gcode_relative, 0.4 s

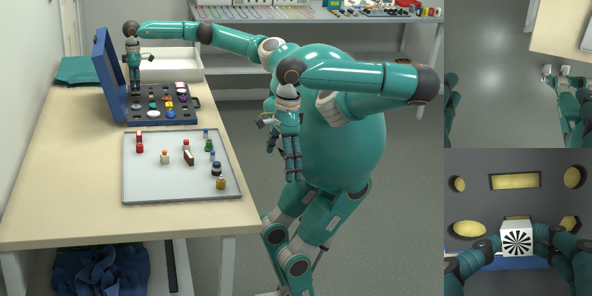R 542 -555 66, -3 0 -100, 15 99 -1, 30, tips 0 -25 145, 12 22 146, -12 22 146. L 325 425 211, 1 0 -100, 0 -100 0, 126, tips 0 75 145, 12 -74 147, -12 -74 147. Base. Camera 825 1433 827, -28 -84 -46, -95 30 4

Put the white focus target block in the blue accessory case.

T1 G91 G1 X-0.5 Y1.2 Z-8.3 A0.0 B0.0 C0.0 S14.7
